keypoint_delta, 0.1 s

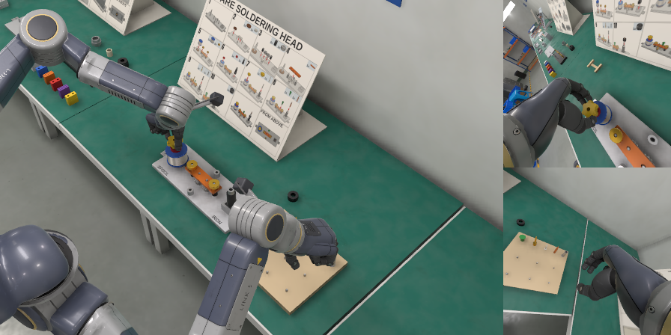R 97 906 586, 0 100 0, 88 0 48, 29, tips 15 24 125, 24 69 125, 6 69 125, -10 40 66, -21 39 59. L -194 1007 996, 0 100 -1, 42 0 -91, 30, tips 15 -25 124, 24 -70 125, 6 -69 126, -10 -42 56, -22 -42 51. Base. Camera 1097, 0 74 67, 100 0 0

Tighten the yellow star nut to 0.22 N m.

R500500500496500499504500503t500500500i500500500m500500500r500501499l500500500 L502500500476499511521499491t501484496i499508498m500510497r500500500l501501500 B500500500
